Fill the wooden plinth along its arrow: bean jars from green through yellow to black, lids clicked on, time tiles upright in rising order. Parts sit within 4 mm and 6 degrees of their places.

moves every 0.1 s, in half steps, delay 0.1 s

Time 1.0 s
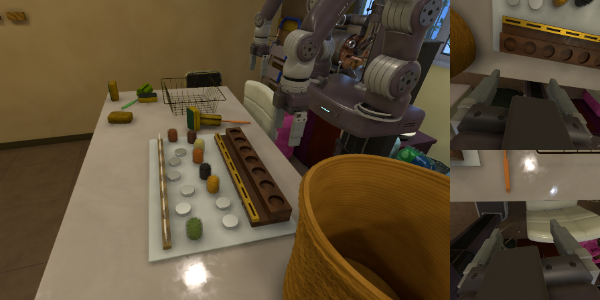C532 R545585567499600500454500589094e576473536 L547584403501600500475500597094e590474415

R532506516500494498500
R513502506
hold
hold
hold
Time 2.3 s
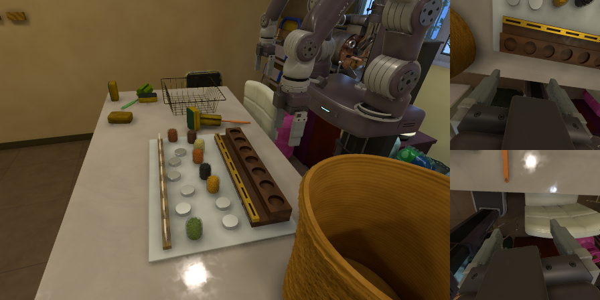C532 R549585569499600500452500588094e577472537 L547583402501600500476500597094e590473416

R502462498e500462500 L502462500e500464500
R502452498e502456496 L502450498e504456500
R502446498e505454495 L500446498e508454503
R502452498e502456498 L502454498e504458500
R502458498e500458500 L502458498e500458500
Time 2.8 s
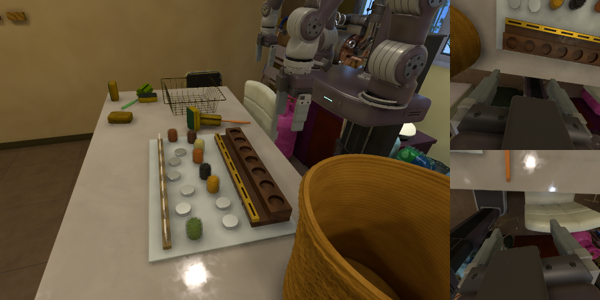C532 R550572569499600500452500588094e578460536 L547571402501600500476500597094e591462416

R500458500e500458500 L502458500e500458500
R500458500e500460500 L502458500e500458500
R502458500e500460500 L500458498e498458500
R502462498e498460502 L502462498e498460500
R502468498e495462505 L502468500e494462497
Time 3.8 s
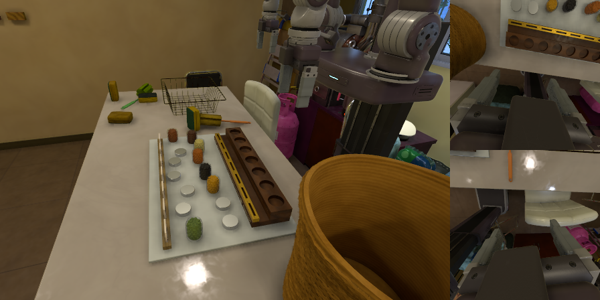C532 R549559569500600500452500588094e577446537 L546557403501600500476500597094e590447416

B501499500
B508496500
B521489501
B534481502
B542476502
B545475502
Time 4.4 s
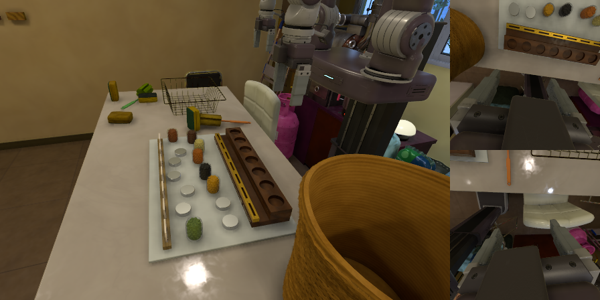C532 R539558571499600500452499588094e562446541 L537557405500600500475500597094e575447419

L492500503 B542477502
B534482501
B519489501
B509496501
B512500500
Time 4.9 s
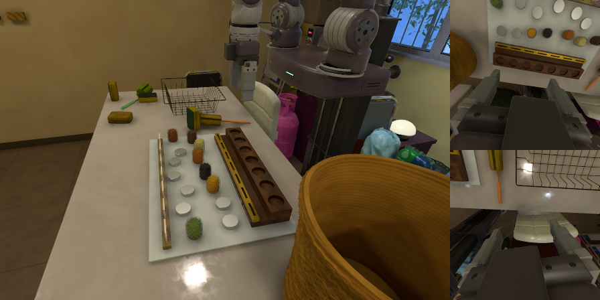C532 R515559577500600499451501587094e546445544 L514557410502600500475501597094e560447423

B525501499
B534501500
B534500500
B523499500
hold
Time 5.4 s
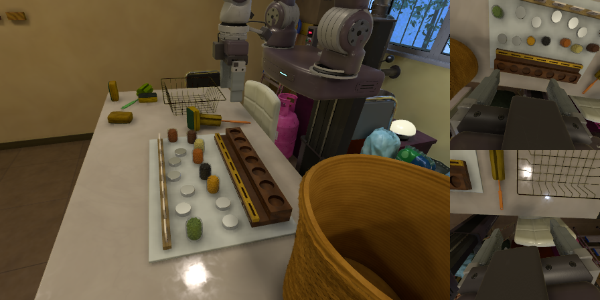C532 R505558572499600500451500587094e533446541 L504557406501600500475500597094e546447420

hold
hold
hold
hold
hold
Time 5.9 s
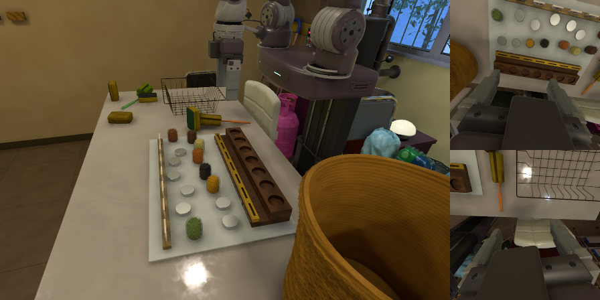C532 R506558573498600499452500587094e532445541 L505556407500600500475500597094e545447420

hold
hold
hold
hold
L503520492500490500465
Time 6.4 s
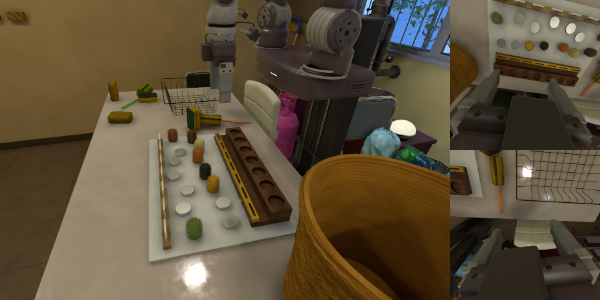C532 R502559572500600500451500587094e531446541 L501557406501600500475500597094e545447420

L490546483500478500500
L485560476500470500500
L485564474500468500500
L487568474500468502500
L491572477500466502500
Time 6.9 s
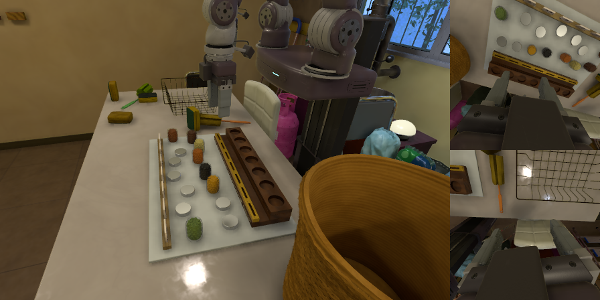C532 R503559572500600500451500587094e531446541 L498571401502600500453500588059e532456413

L493578477500466502500
L493584477498468502500
L491590477498468502500
L488594478500470502500
L492594481500476502500
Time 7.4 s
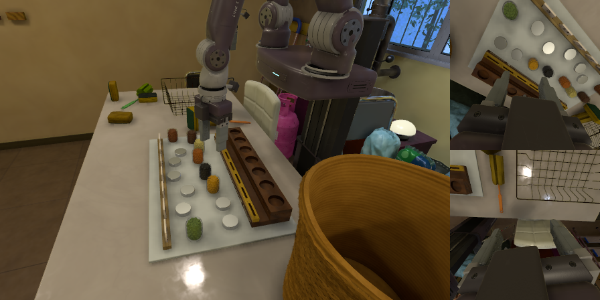C532 R503559572499600500451500587094e531446541 L496595395501600500428501569059e517474404

L494594485498480502500
L497588490498486502500
L499582494500490504500
L500568496
L500548498498498502500
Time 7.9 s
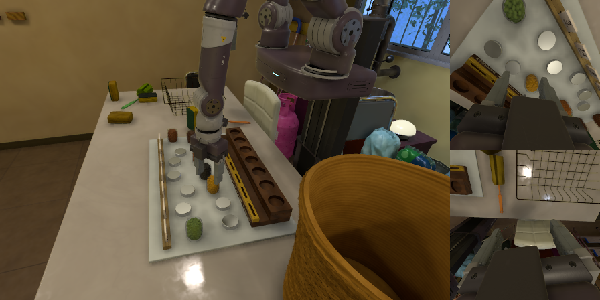C532 R503559572499600500451500587094e531446541 L494619392501600500418500558059e509495399

L502526498
hold
hold
hold
L502498500
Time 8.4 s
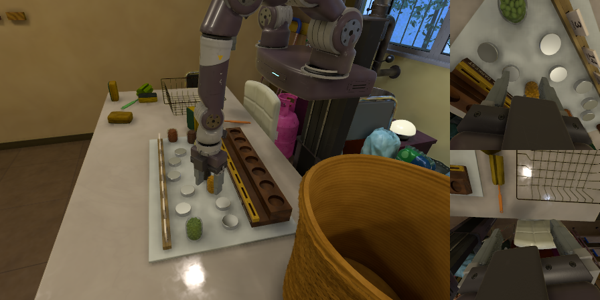C532 R503559572499600500451500587094e531446541 L494624392500600500418500557059e508499399

hold
hold
hold
L502496500
hold
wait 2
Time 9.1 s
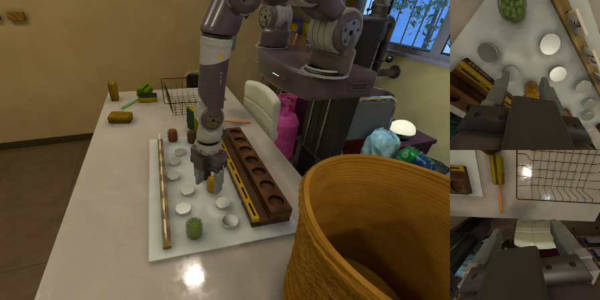C532 R503559572500600500451500587094e531446541 L494624392500600499418500558059e508498399

L498500480500512500500
L492498463500526500500
L491498455502530500500
L490498452500532500500
L490498452500532500500
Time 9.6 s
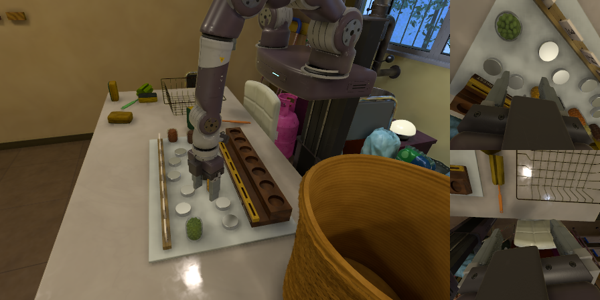C532 R503559572500600500451500587094e531446541 L492624383500600500433500574059e509500393

L490498452500532500500
L490500452500532500500
L489498454500532500500
L491500455498532500500
L491502455498532500500
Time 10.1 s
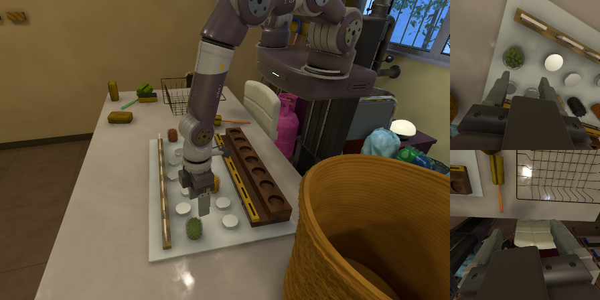C532 R503558572500600500451500587094e531446541 L488624370501600501458500591059e511503386

L491504459500528500500
L494508467500522500500
L496506481500512502500
L500500496
L502498500498500500500
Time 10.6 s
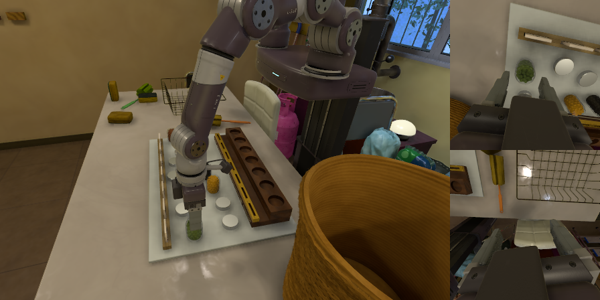C532 R503558572499600500451500587094e531446541 L486626363501600501474499597059e512507382

hold
hold
L502520502
L502540502
L502542500
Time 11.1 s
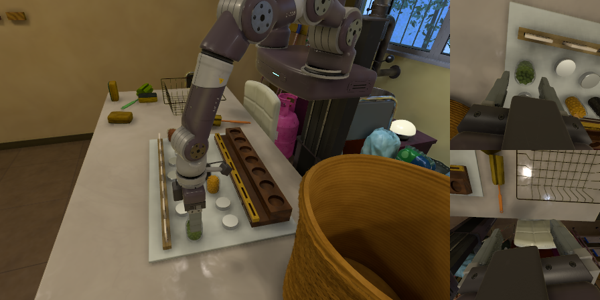C532 R503559572500600500451500587094e531446541 L486631363501600501474500597059e511511382

L500536500
L502524500
L502512500
hold
hold
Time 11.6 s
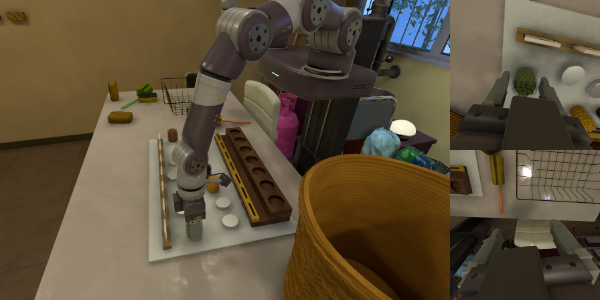C532 R503558572499600500451500587094e531446541 L486637363501600501474500597059e511517382

L502498500500500502484
hold
hold
hold
L502494502500502500490
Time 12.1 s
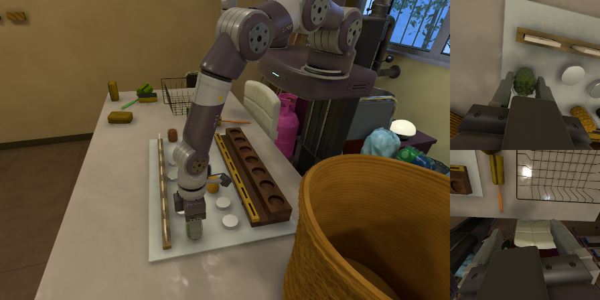C532 R503558572500600500451500587094e531446541 L486637363500600501474500597045e511517382

L505472511500500500490
L507450523500500500490
L514442550
L519442577
L523452593
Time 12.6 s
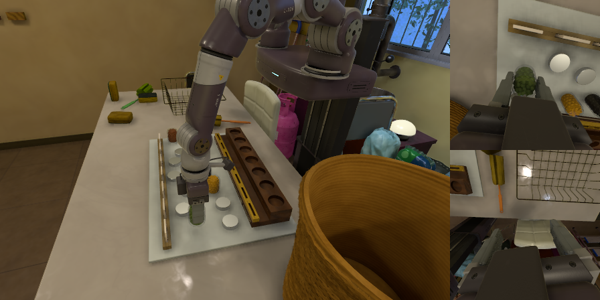C532 R503558572500600500451500587094e531446541 L488625374500600500475500597045e511503388

L524466598
L526474604
L526480602
L528484604
L527488606
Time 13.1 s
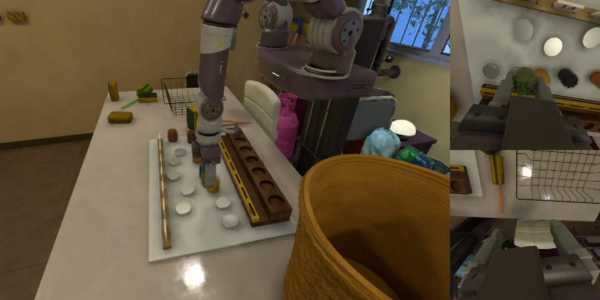C532 R503559572500600500451500587094e531446541 L495618401500600500475500597045e508492406

L526492606
Re500498500 L526494604e508494586
Re500498500 L526494604e523496591
Re500498500 L524494604e529498592
L524494606
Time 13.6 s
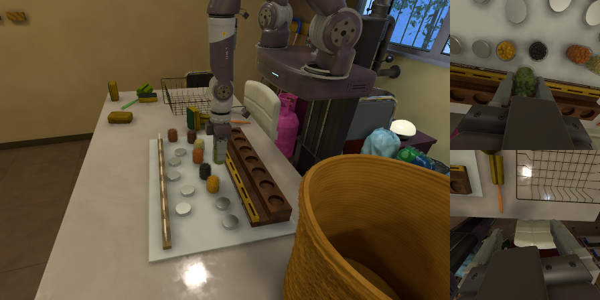C532 R503559572500600500451500587094e531445541 L502617429500600499475501597045e509490430

L524496606
L522498605
L522498605
L524500606
L524500606
